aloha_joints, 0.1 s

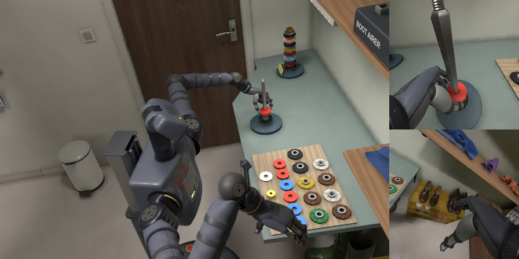R joints 112 60 -62 109 -92 106 -132, 460 -280 387, 0 0 -100, 100 0 0, 96, tips 15 -12 123, 21 106 124, 4 106 125, -13 107 122, -28 104 102. L joints 70 118 -88 92 131 -37 -2, 340 649 103, 25 -42 -87, -83 -56 3, 34, tips 15 -13 124, 15 -79 125, 6 -45 63, -11 -43 56, -22 -42 51. Torso joints 605. Camera 511 -873 1256, -28 73 -62, 96 21 -18
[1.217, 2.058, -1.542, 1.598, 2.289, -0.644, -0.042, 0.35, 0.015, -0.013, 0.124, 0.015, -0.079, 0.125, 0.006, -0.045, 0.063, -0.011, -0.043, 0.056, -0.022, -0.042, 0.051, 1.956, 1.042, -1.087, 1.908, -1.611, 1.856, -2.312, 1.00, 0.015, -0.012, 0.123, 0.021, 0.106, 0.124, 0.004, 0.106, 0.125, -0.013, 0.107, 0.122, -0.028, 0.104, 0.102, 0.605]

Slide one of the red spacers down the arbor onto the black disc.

[1.249, 2.035, -1.629, 1.589, 2.308, -0.589, -0.087, 0.20, 0.016, -0.026, 0.123, 0.016, -0.066, 0.123, 0.006, -0.045, 0.063, -0.011, -0.044, 0.055, -0.021, -0.042, 0.051, 1.956, 1.043, -1.087, 1.909, -1.611, 1.856, -2.313, 1.00, 0.015, -0.012, 0.123, 0.021, 0.106, 0.124, 0.004, 0.106, 0.125, -0.013, 0.107, 0.122, -0.028, 0.104, 0.102, 0.605]
